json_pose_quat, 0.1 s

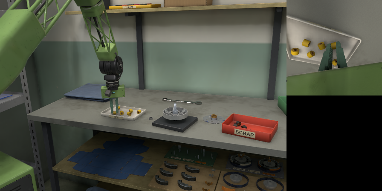R 832 204 10, 0 -1 -100, -65 76 0, 13. Base. Camera -145 -722 511, 76 58 -30, 60 -80 -4
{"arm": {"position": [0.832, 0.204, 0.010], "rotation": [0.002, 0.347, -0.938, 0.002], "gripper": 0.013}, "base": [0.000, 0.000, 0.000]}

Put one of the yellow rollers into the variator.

{"arm": {"position": [0.832, 0.204, 0.017], "gripper": 0.000}}
